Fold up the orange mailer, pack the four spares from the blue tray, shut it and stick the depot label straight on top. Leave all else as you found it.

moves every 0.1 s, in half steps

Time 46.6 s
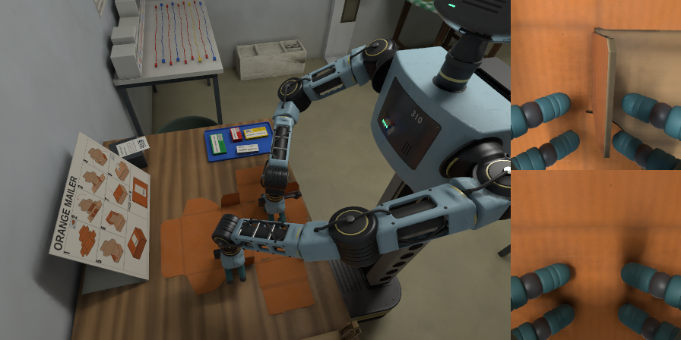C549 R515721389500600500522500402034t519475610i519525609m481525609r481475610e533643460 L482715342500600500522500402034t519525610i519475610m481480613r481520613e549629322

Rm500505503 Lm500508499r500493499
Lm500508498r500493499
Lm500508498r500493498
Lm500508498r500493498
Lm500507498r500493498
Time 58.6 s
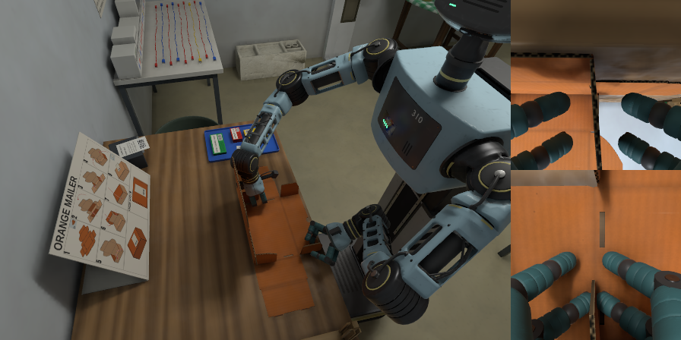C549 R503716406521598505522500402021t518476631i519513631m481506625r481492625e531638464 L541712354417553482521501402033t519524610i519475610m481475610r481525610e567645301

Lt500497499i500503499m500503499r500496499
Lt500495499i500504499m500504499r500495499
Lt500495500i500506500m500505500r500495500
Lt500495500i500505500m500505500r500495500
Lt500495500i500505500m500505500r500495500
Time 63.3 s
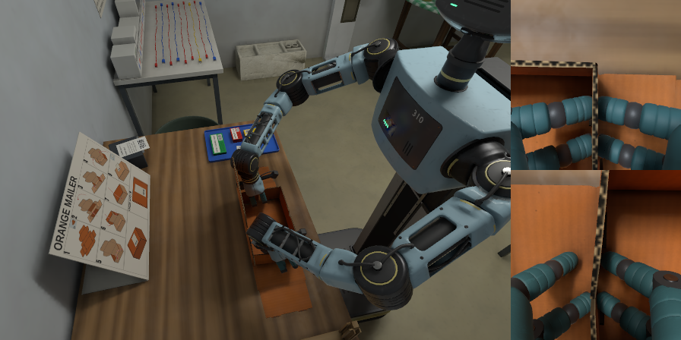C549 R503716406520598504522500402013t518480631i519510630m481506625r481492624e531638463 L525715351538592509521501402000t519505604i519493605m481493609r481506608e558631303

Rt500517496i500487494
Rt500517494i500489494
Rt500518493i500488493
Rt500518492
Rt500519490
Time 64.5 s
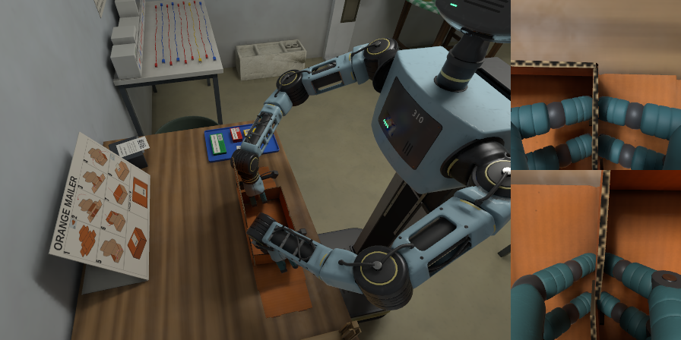C549 R503716406520598504522500402000t518495629i519508628m481506625r481492624e531638463 L525715351538592509522500402000t519506604i519493604m481492609r481507608e558632303

L500514500t500504501i500496501m500496500r500504500
L500508500499500503500t500511502i500489502m500488500r500513500
Lt500516503i500481504m500481500r500520500
Lt500514504i500486504m500486501r500515501
Li500492503m500493501r500507501
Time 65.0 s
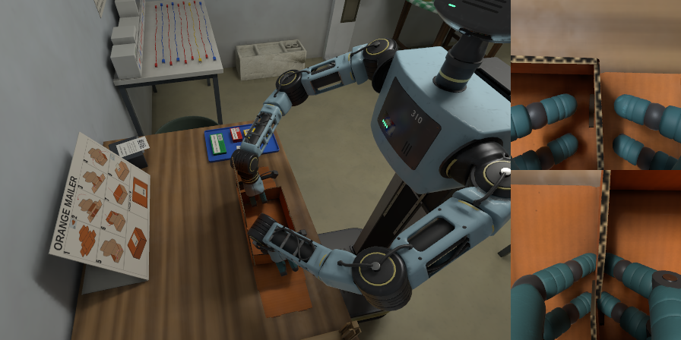C549 R503716406521598504522500402000t518495628i519508628m481506625r481492624e531638464 L525716351537593508522500402029t519522608i519477608m481476609r481524609e558632303

Lt500503501
hold
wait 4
L501484502
L501450502e497472484
L500420500e496458476
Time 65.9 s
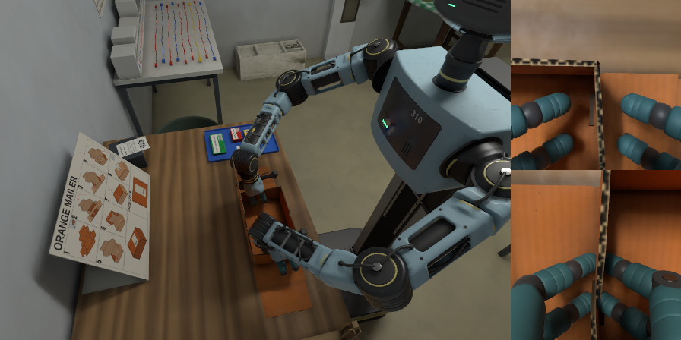C549 R503716406521598504522500402000t518495628i519508628m481506625r481492624e531638464 L525714351536593508522500402034t519525609i519475609m481475610r481525610e558631302

L500400500t500500501e499450471
L501408496502500506500e507454464
L499428485503498516500
L502456474505498528500
L501476464508498537500
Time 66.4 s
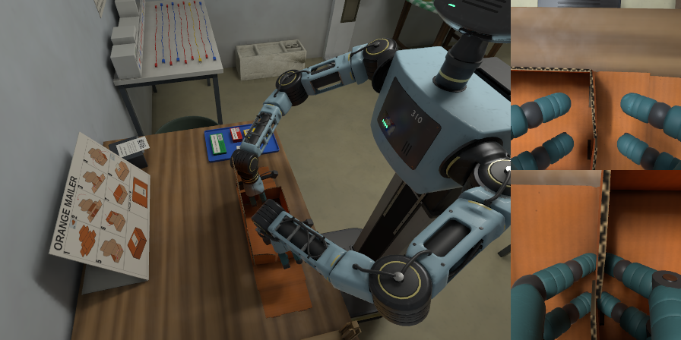C549 R503716406521598504522500402000t518495628i519508628m481506625r481493624e531638464 L525698349529595509522503403034t519525610i519475609m481475610r481525610e561622293

L502488455510498543500
L503494446513498544500
L504500431517496543500
L507510409522496535500
L510526391525498525500
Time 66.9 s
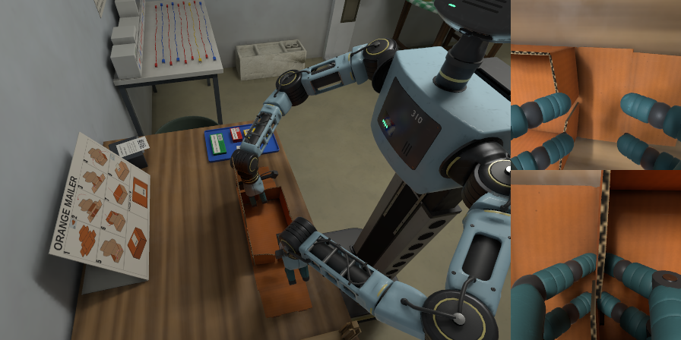C549 R503716406521598504522500402000t518495628i519508628m481506625r481492624e531638464 L524697337501598519521518404034t519525610i519475609m481475610r481525610e577619278

L511548382525500517500
L510568387522500509500
L508584398519500506500
L506584422514498504500e520518497
L505574452
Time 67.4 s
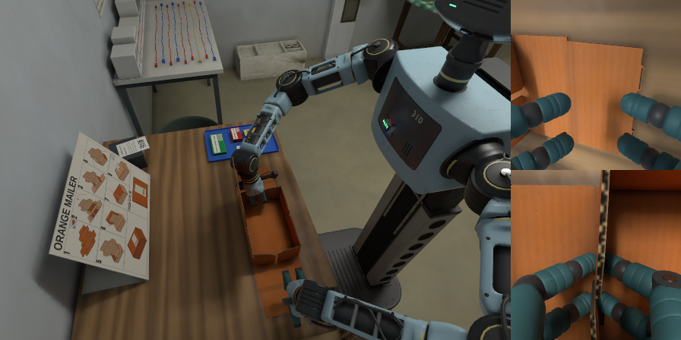C549 R503716406521598505522500402000t518495628i519508628m481506625r481492624e531638464 L526710317493594534519534408034t519525610i519475609m481475610r481525610e591622272

L503560478
L503554495
L499542503500500500500
L499526504
hold
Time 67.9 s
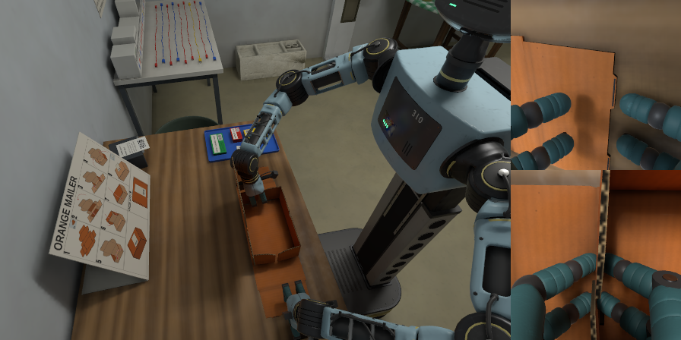C549 R503716406521598505522500402000t518495628i519508628m481506625r481492624e531638463 L526720314493593535520536409033t519524609i519475609m481475610r481524609e590625273

Lr500501501
Lt500502501
Lr500502502
hold
L499504511504500501500t500503502r500503502
L495500523511500503500
L495490529516500503500t500503502r500503503
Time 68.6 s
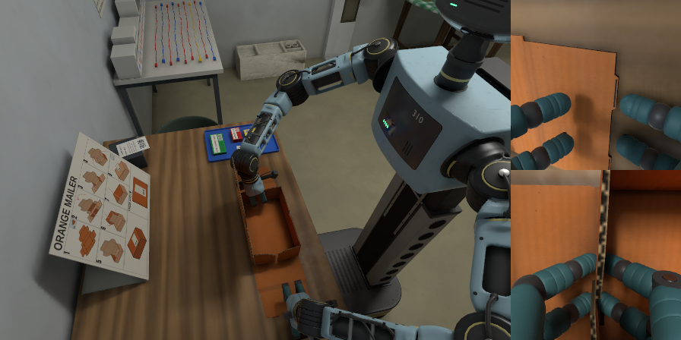C549 R503716406521598505522500402000t518495628i519508628m481506625r481492624e531638463 L526720314492593535520536409033t519524608i519475609m481475610r481524608e589625273

L495474529516500503500r500503503
L496456527513500502500
L494440532513500502500r500501500
L492430539514500504500r500499499
L489428548514500504500t500498498
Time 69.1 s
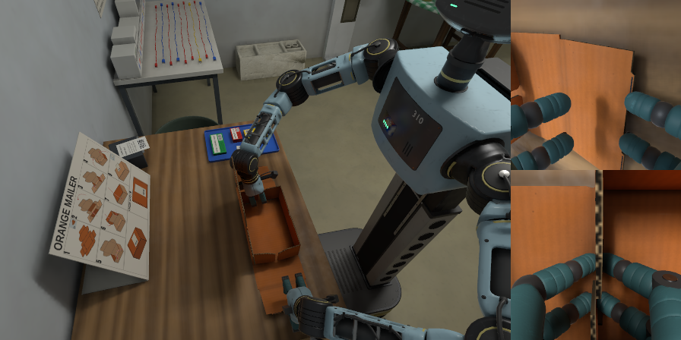C549 R502716406521598505522500402000t518495628i519508628m481506625r481492624e531638464 L526712318491589544519545413037t519528612i519475609m481475610r481526611e592623272

L489436554514500504500r500499499
L487448557t500498498
L492468532504500501500
L502488487497500499500e503486495
L510516448493500498500
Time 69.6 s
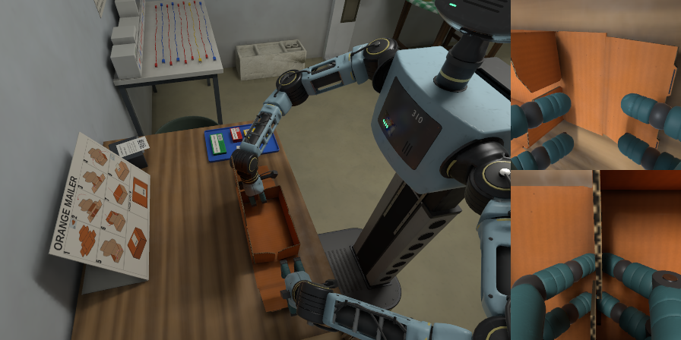C549 R502716406521598505522500402000t518495628i519508628m481506625r481492624e531638464 L524702325490587548518549415034t519525609i519475609m481475610r481525610e592621271

L516546427489500499500
L515570438491500499500
L510588467
L500576506
L492546545500500500500
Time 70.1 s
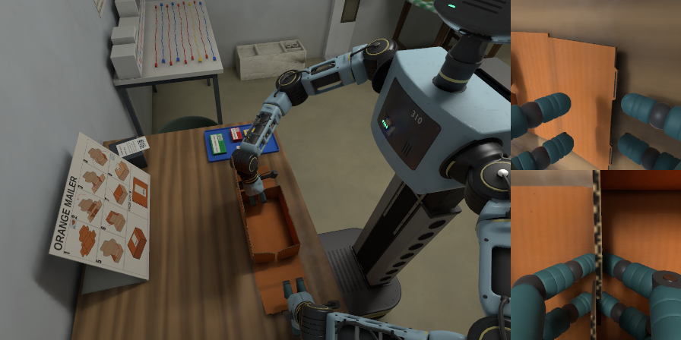C549 R502716406521598505522500402000t518495628i519508628m481506625r481492624e531638464 L526713315491589544518545413034t519525610i519475609m481475610r481525610e592624272

L487500568503500501500
L488456570
L484426577507500502500t500499499
L481412582508498504500t500499500i500501500m500501500r500499500
L482416580507498502500t500498500i500504499m500504499r500496499e482478502
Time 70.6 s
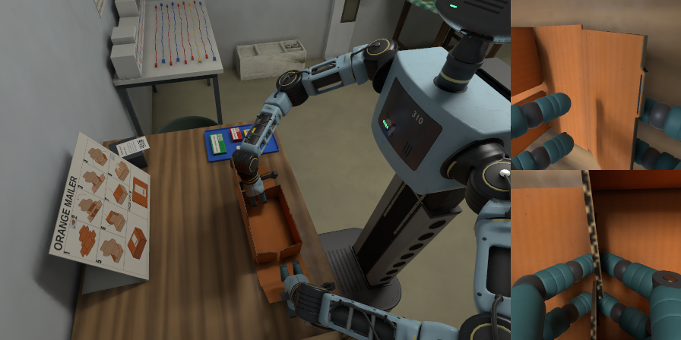C549 R502716405521598505522500402000t518496628i519509628m481505624r481492625e531638463 L524708327491588546518547413034t519525610i519475609m481475610r481526610e589624273

L484410577507500502500t500497499i500506498m500505498r500494498
L484418585504500501500i500504498r500495498
L483432594498500501500t500497498i500504499m500503498r500496498
L481450599493500498500t500502501i500496502m500496501r500503501
Rr500511494 L481466599487500498500t500503501i500495502
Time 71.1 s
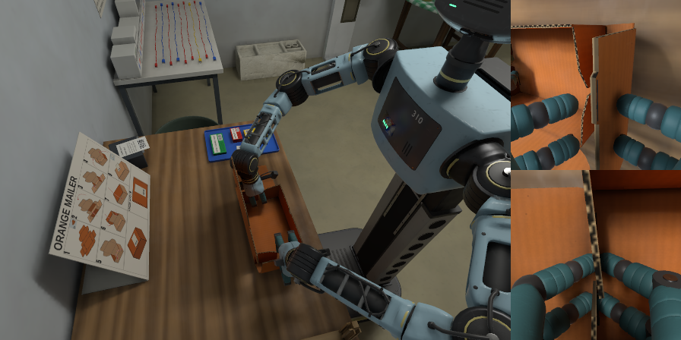C549 R502716405521598504522500402000t518496628i519509628m481506624r481492625e531638463 L520693343490588546518548414026t519522608i519480608m481479608r481522608e583620275

L484480584487500498500r500505502
L491490556
hold
hold
hold
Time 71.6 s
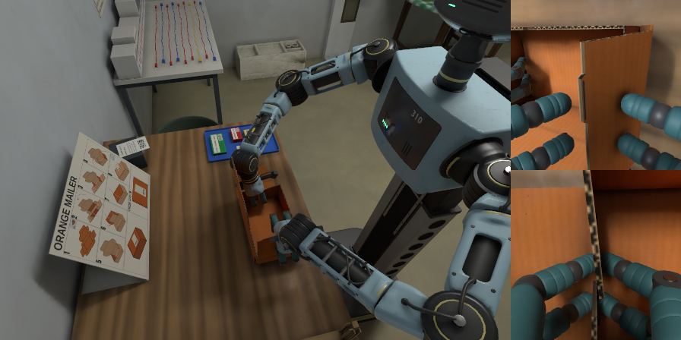C549 R502716405521598504522500402000t518496628i519509628m481506624r481492624e531638463 L518691354491591541519542411034t519525609i519475610m481475609r481526610e575620279

hold
hold
Lr500501500
hold
L499502504
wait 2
Lr500501500
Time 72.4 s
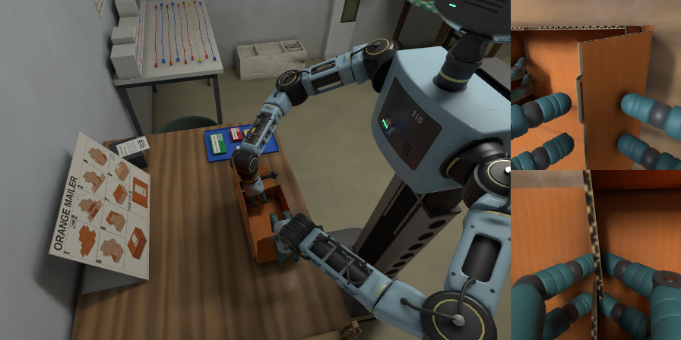C549 R502716405521598504522500402000t518496628i519509628m481506624r481492624e531638463 L518691354491591541519542411034t519525609i519475610m481475609r481525610e575620279

hold
hold
L504476507495496497500t500511509i500488510m500488510r500514510e492480501
L509452508488494496500t500518519i500480521m500480522r500525523
L513436489482494496500t500515518r500525522
L518436458479496494500t500508511r500513514
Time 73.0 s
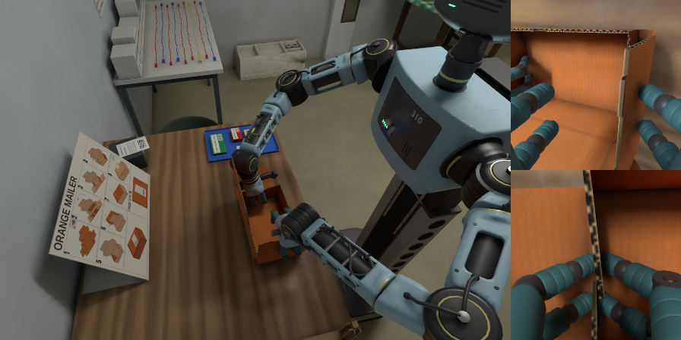C549 R502716405521598504522499402000t518496628i519509628m481506624r481492624e531638463 L519684353491593535522537410070t519543628i519457628m481457629r481549631e574616279

L526454422482498496500t500504506i500496504m500496504r500501503
L538476392486500496500t500504504r500496499
L545498375489500497500r500496498
L546510368488500496500t500501500
L546522366485500494500t500498498
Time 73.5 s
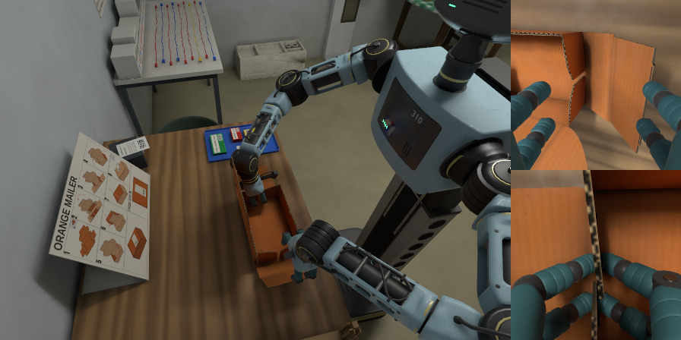C549 R502716405521598504522500402000t518496628i519509628m481506624r481492624e531638464 L526681332493596527523528407076t519547632i519455631m481455631r481546631e587612271

L544532367483500493500
L540548373477500493500t500499499
L531566386474500492500e531498492
L520592428472500492500e496510501
L507606477477500493500
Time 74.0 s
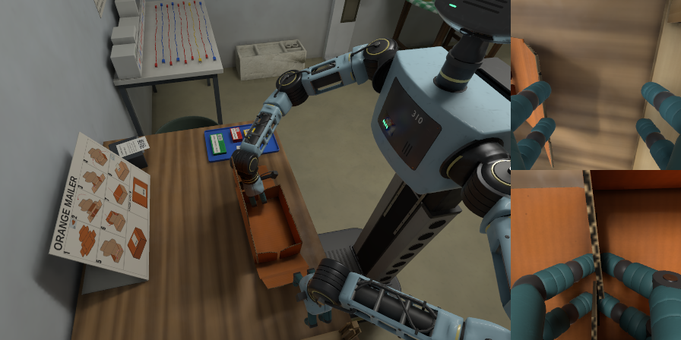C549 R502716405521598504522500402000t518496628i519509628m481506624r481492624e531638464 L533691311497599514524515404075t519546631i519455631m481455631r481546631e598612268

L494586534486500496500
L484550573498500501500
L481504593508500504500
L478470598515500506500
L479456596521500506500
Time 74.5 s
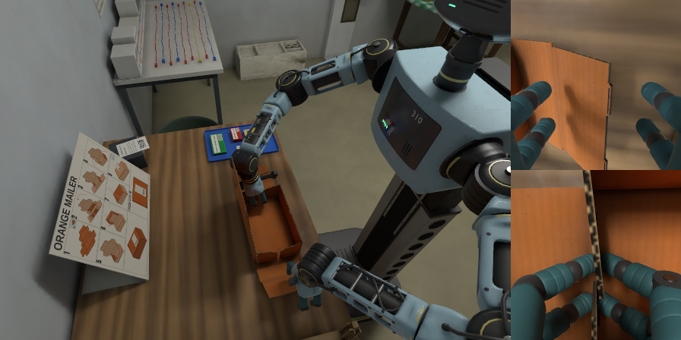C549 R502716405521598504522500402000t518496628i519509628m481506624r481492624e531638463 L530700322497599512524513404074t519546631i519455631m481455631r481546631e588616272

L479456594525500506500
L479468594530500507500
L479480589532500508500e479506511
L484490566525500506500
hold
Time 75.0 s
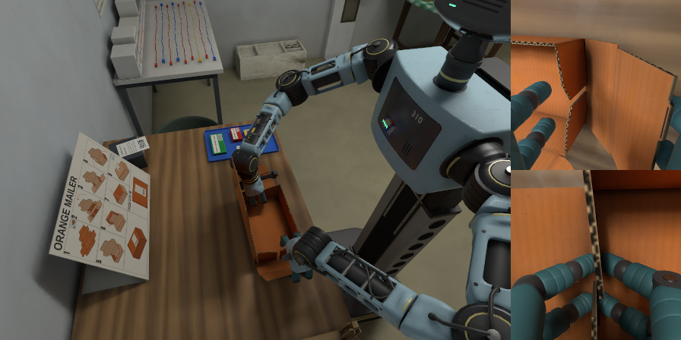C549 R502716405521598504522500402000t518496628i519509628m481506624r481492624e531638463 L525694340492595531523532408075t519546631i519455631m481455631r481546631e583617274

hold
hold
hold
hold
L506472481498500501500
L511444458496500499500
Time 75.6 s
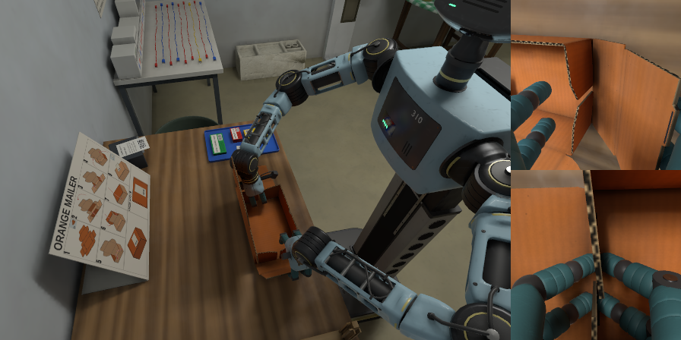C549 R502716405521598504522500402000t518496628i519509628m481506624r481492624e531638463 L525694341492594533523534409075t519546631i519455631m481455631r481546631e583617274

L516426434491500497500
L521426419488500496500
L524440408485500494500
L525456399484500495500
L526486394481500494500
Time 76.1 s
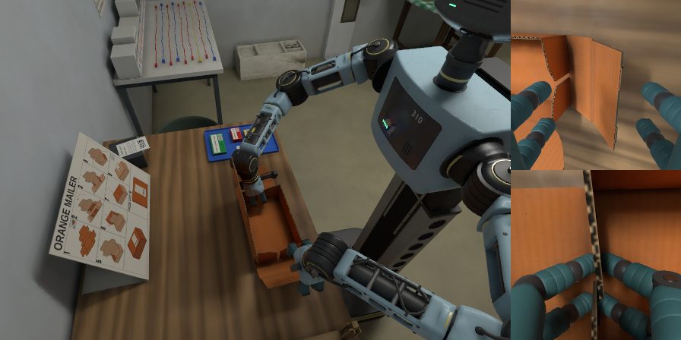C549 R502716405521598504522500402000t518496628i519509628m481506624r481492624e531638463 L529680325493596526524527407074t519546631i519455631m481455631r481546631e595611269

L525510399481500494500
L519518426484502495500
hold
hold
L503500495
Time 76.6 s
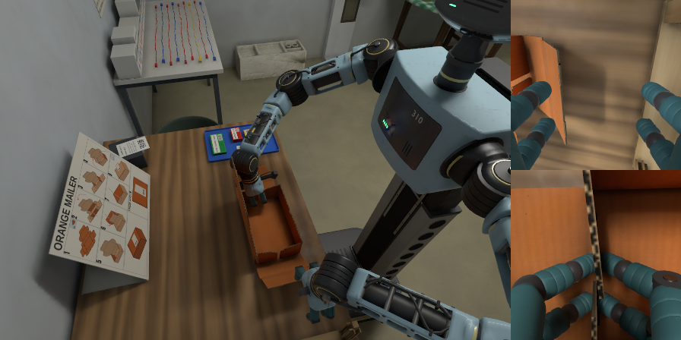C549 R502716405521598504522500402000t518496628i519509628m481506624r481492624e531638463 L533682311496598517523518404074t519546631i519455631m481455631r481546631e601610267

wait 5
L499498503
hold
hold
L506526475503498501500
L513554449504498501500
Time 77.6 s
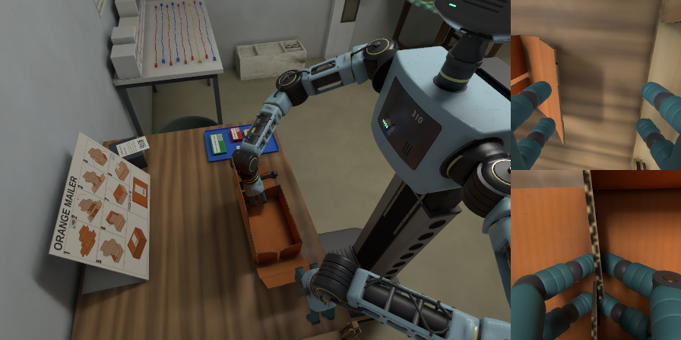C549 R502716405521598504522500402000t518496628i519509628m481506624r481492624e531638463 L533683310496598517524517404074t519546631i519455631m481455631r481546631e601610267

L515586444507500502500
L512604460509500503500
L506606485509500503500
L501596510e471524508
L494566534505500503500e463516508
